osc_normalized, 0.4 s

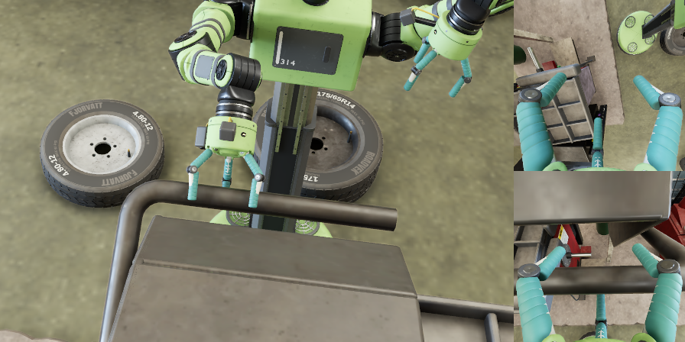R 747 -129 1558, 86 1 -50, 27 -86 43, 102. L 402 221 1572, 10 -22 -97, -97 -25 -4, 102. Camera 1470 -75 2590, -62 0 -79, -11 99 8

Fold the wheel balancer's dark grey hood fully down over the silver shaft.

[0.013, 0.000, -0.031, 0.001, 0.000, 0.000, 0.03, 0.000, 0.000, 0.000, 0.000, 0.000, 0.000, -1.00]
